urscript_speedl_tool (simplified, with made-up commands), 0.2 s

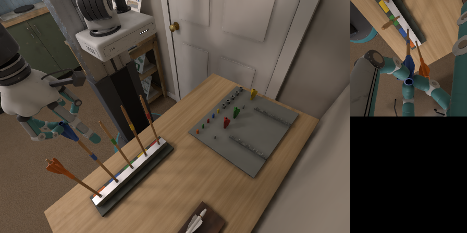R -303 311 256, 1 100 -1, -69 0 -72, 9, tips 0 -12 132, 101 -33 139, 8 11 132, -8 10 132, -93 -30 144. Base. Camera 718, -9 76 64, 99 11 0

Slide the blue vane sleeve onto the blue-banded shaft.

speedl(in_tool([0.000, 0.000, 0.090, 0.00, 0.00, 0.00]), a=5)
rq_move(255)
set_thumb([0.000, 0.000, 0.000])
set_index([0.000, 0.000, 0.000])
set_middle([0.000, 0.000, 0.000])
set_ring([0.000, 0.000, 0.000])
set_little([0.000, 0.000, 0.000])
set_base([0.000, 0.000, 0.00])
